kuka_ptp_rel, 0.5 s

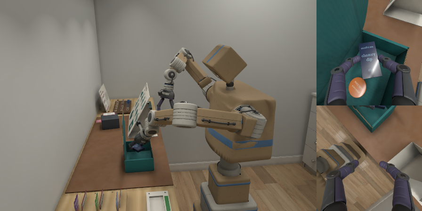R joints 147 39 -113 129 -61 31 -130, 332 -197 188, 18 19 -97, 71 -70 -1, 50, tips 0 -34 146, 0 33 147. L joints 108 12 -117 89 -25 1 -158, 506 -36 76, 34 -61 -72, -87 -48 0, 40, tips 0 28 146, 0 -28 146. Torso joints 463. Base. Camera 486 1202 693, -8 -95 -30, -100 9 -3

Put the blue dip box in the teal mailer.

R: PTP_REL {A1 0.02, A2 0.01, A3 0.02, A4 0.06, A5 0.00, A6 0.00, A7 0.05}
R: GRIP(50.3)
L: PTP_REL {A1 -4.94, A2 -1.36, A3 -3.91, A4 -1.86, A5 5.08, A6 -3.10, A7 -2.81}
L: GRIP(25.6)
